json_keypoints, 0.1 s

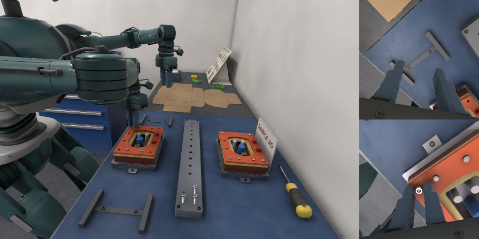R 312 73 872, -1 1 -100, 92 -39 -1, 14. L 407 284 976, 0 0 -100, 60 -80 0, 42. Base. Camera 519 -551 1202, -5 90 -43, 100 7 4
{"right": {"points": [312.4, 72.2, 992.2, 295.9, 79.6, 872.3, 327.6, 66.1, 872.0]}, "left": {"points": [407.4, 284.0, 1096.3, 425.5, 259.4, 976.3, 388.6, 308.8, 976.4]}, "base": [0.0, 0.0, 0.000]}

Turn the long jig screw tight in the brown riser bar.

{"right": {"points": [311.5, 72.9, 992.1, 302.2, 76.9, 872.1, 321.0, 68.8, 872.1]}, "left": {"points": [407.4, 284.0, 1096.4, 425.5, 259.4, 976.4, 388.6, 308.8, 976.5]}, "base": [0.1, -0.1, 0.000]}
